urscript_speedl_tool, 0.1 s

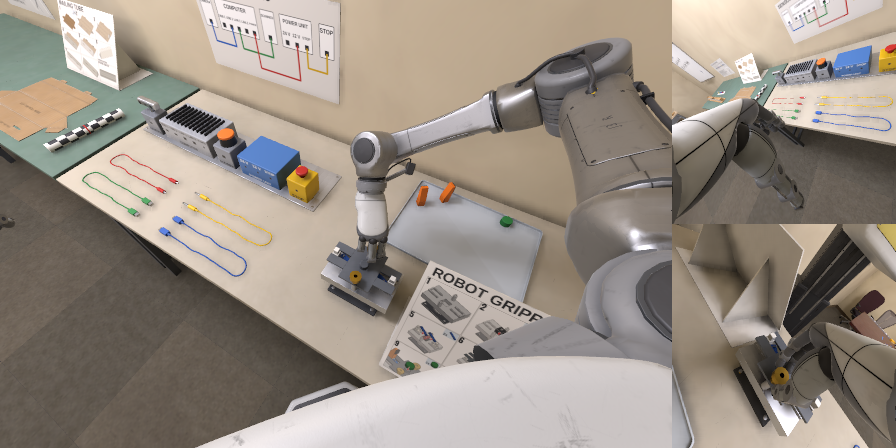R 91 595 363, 0 100 0, -2 0 -100, 27, tips 15 29 134, 26 71 136, 7 72 135, -11 43 71. L -506 360 205, 0 100 0, 30 0 -95, 104, tips 9 10 133, 25 -112 135, 6 -113 135, -11 -113 131. Base. Camera 733, 0 81 59, 100 0 0

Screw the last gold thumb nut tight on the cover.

speedl(in_tool([0.004, -0.007, 0.007, 0.00, 0.00, 0.00]), a=5) # right
rq_move(210) # right
set_thumb([0.004, 0.015, 0.000]) # right
set_index([-0.009, 0.021, 0.001]) # right
set_middle([0.000, -0.036, 0.000]) # right
set_ring([0.000, 0.000, 0.000]) # right
speedl(in_tool([0.000, 0.000, 0.000, 0.00, 0.00, 0.00]), a=5) # left
rq_move(0) # left
set_thumb([0.000, 0.000, 0.000]) # left
set_index([0.000, 0.000, 0.000]) # left
set_middle([0.000, 0.000, 0.000]) # left
set_ring([0.000, 0.000, 0.000]) # left
set_base([0.000, 0.000, 0.00])
